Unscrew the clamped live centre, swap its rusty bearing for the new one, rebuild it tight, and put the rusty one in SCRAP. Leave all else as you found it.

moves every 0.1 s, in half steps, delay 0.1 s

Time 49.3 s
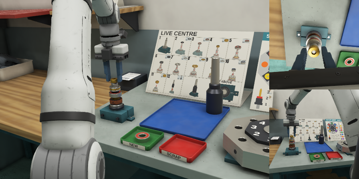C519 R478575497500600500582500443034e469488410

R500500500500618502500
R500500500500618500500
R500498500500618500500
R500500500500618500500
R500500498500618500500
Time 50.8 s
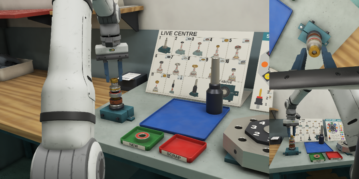C519 R478575497500600500401500488034e469488410

hold
hold
hold
hold
R500498498500492498500
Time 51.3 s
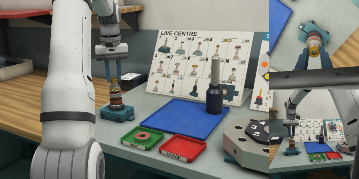C519 R477575498499600500401499488025e469488410

R500498498500454498500
R500498498500412500500
R500498498500388500500
R500498498500382500500
R500498498500382500500
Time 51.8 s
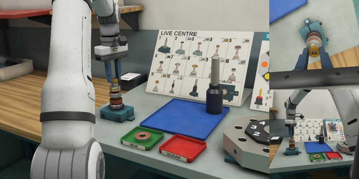C519 R477575497500600500434500425025e469488410

R500498498500382500500
R500498498500382500500
R500498500500382500500
R500498500500382500500
R500498500500382500500
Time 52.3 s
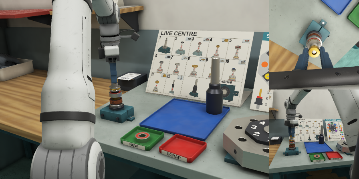C519 R477575497500600500532500405025e469488410

R500498500500382500500
R500498500500382500500
R500498500500382500500
R500498500500382500500
R500498500500382500500
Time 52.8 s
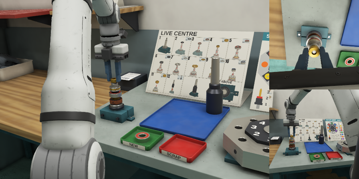C519 R477575497500600500595500470025e469488410

R500498500500384500500
R500498500500384500500
R500498500500382500500
R500498500500382500500
R500498500500382500500
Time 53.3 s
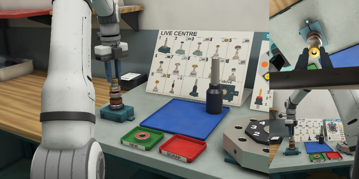C519 R477575497500600500566500575025e469488410

R500498500500382500500
R500498500500382500500
R500498500502382500500
R500498500502382500500
R500498500500382500500
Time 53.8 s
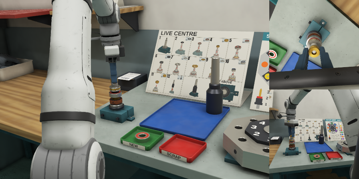C519 R477575497500600500478500598025e469488410

R500498498500382500500
R500498498500382500500
R500498498500390500500
R500498498500430500500
R500498498500472500500
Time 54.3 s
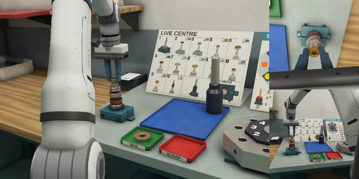C519 R477575498500600500406500535025e469488410

hold
hold
R500498498500500500510
R500498498500500500509
hold
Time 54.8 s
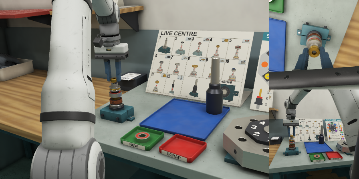C519 R477575497500600500404500529030e469488410

R500500500
R500502502500508500500
R500500500500548500500
R500500500500590500500
R500498500500612500500
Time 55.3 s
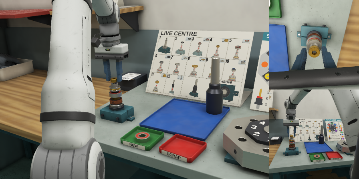C519 R477575497500600500419500558034e469488410

R500500500500616500500
R500500500500618500500
R500500500500618500500
R500500500500618500500
R500500500500618500500
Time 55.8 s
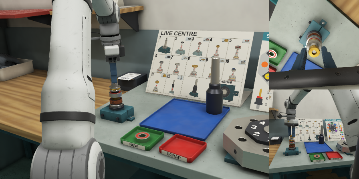C519 R477575498500600500499500600034e469488410

R500498498500618500500
R500498500500616500500
R500500500500616500500
R500500500500618500500
R500500500500618500500
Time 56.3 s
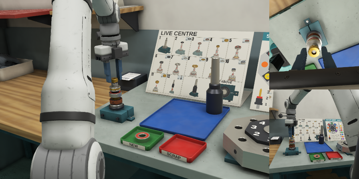C519 R478575497500600500591500542034e469488410

R500498500500618500500
R500500500500618500500
R500500498500618500500
R500500498500616500500
R500500500500616500500
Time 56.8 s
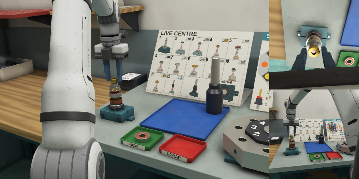C519 R478575497500600500587500451034e469488410

R500500500500618500500
R500500500500618500500
R500498500502618500500
R500498500502618500500
R500500500500618500500
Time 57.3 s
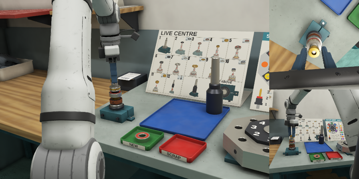C519 R478575497500600500501500400034e469488410

R500500500500618500500
R500500500500616500500
R500498500500616500500
R500500500500618500500
R500500500500610500500
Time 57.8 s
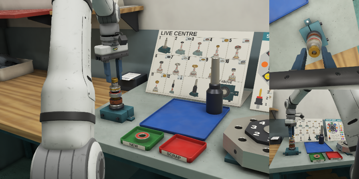C519 R478575498500600500409500458034e469488410

R500500498500572500500
hold
hold
R500500500500500500466
hold
hold
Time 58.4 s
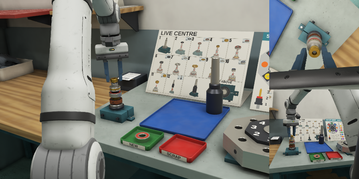C519 R478575497500600500401500489034e469488410

hold
hold
hold
R500498500502492500500
R500498500502452500500
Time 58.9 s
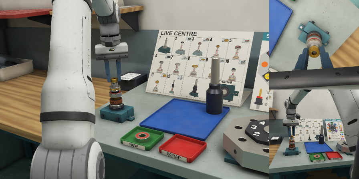C519 R477575497500600500401500489026e469488410

R500498500500410500500
R500498500500388500500
R500498500500384500500
R500498500500382500500
R500498500500382500500
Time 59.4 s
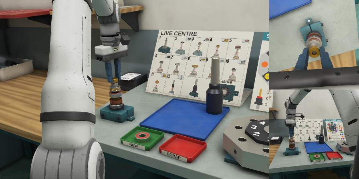C519 R478575497500600500442500419026e469488410

R500498500500382500500
R500498500500382500500
R500498500500382500500
R500498498500382500500
R500498498500382500500
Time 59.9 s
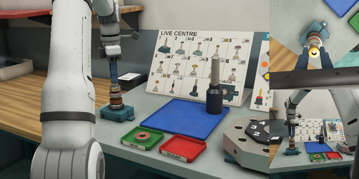C519 R478575498500600500532500405026e469488410

R500498498500384500500
R500498498500384500500
R500498498500382500500
R500498498500382500500
R500498498500382500500
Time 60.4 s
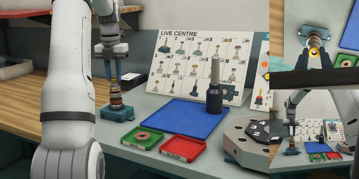C519 R477575498500600500598500480026e469488410

R500498498500382500500
R500498498500382500500
R502498498500382500500
R502498498500382500500
R502498498500382500500
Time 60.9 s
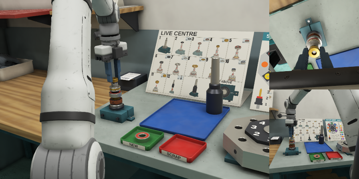C519 R477575498500600500558500581026e469488410

R502498498500382500500
R502498498500384500500
R502498498500384500500
R502498500500382500500
R502498500500382500500
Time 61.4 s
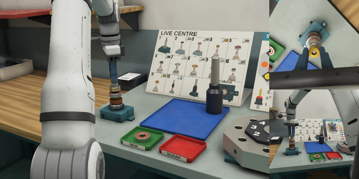C519 R477575497500600500469500595026e469488410

R502498500500382498500
R502498500500390498500
R502498500500428500500
hold
hold
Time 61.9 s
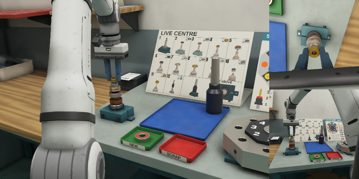C519 R477575497500600500405500532026e469488410

hold
R500498500500500500510
R500498500500500500508
hold
R500500500
R500500500500526500500
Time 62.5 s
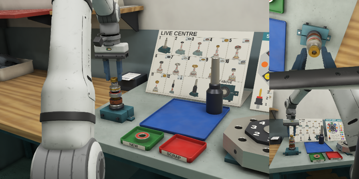C519 R477574497500600500404500530034e469488410

R500500500500570500500
R500500500500604500500
R500500500500616500500
R500500500500618500500
R500500500500618500500
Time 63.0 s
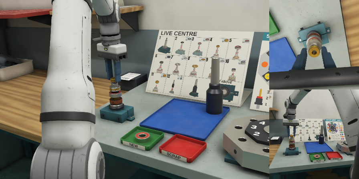C519 R477574497500600500440500580034e469488410

R500500500500616500500
R500500500500616500500
R500500498500618500500
R500498498500618500500
R500498500500618500500
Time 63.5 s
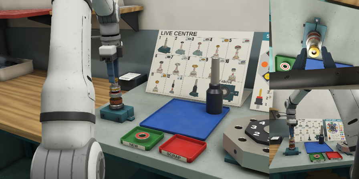C519 R478575497500600500549500587034e469487409

R500500500500618500500
R500500500500618500500
R500500500500616502500
R500500500500616502500
R500500500500618500500
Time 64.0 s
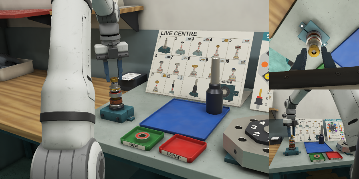C519 R478574497500600500600500502034e469488410

R500498500500618500500
R500498500500618500500
R500500500500618500500
R500500500500618500500
R500500500500616500500
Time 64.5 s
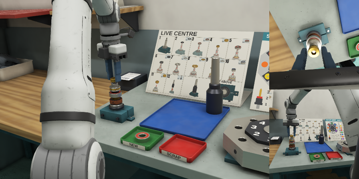C519 R478575497500600500551500414034e469488410

R500500500500616500500
R500500500500618500500
R500500498500618500500
R500498498502618500500
R500500500502618500500
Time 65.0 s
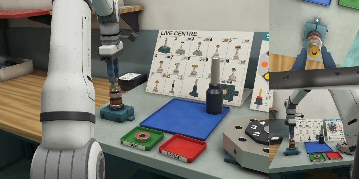C519 R478575497500600500461500408034e469488410

R498500500500618500500
R500500500500618500500
R500498500500592500500
R500498500500548500500
R500500500
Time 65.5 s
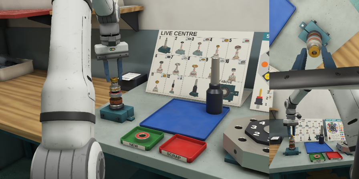C519 R478574497500600500401500487034e469488410

hold
R500500498500498500466
hold
hold
hold
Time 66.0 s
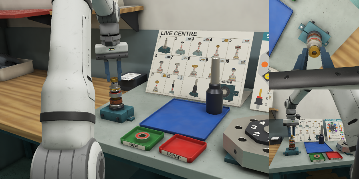C519 R477575497500600500401500488026e469488410

hold
hold
R500500500500476500500
R500498500500434500500
R500498500500400500500
R500498500500388500500
